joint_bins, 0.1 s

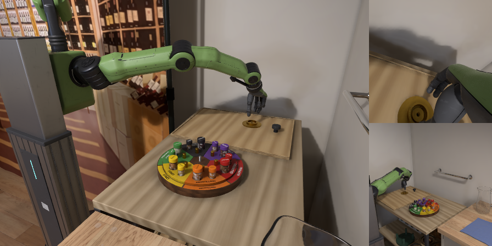R joints -57 117 40 43 131, 498 -680 73, 0 7 -100, 97 -24 -2, 55, tips 15 12 124, 24 82 126, 6 82 125, -10 40 66. Torso joints 623. Base. Camera -535 -920 444, 79 47 -38, 50 -86 -2

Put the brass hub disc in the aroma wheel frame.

126 128 133 120 128 146 128 128 128 128 128 128 128 128 128 128 128 128 128 128 128 128
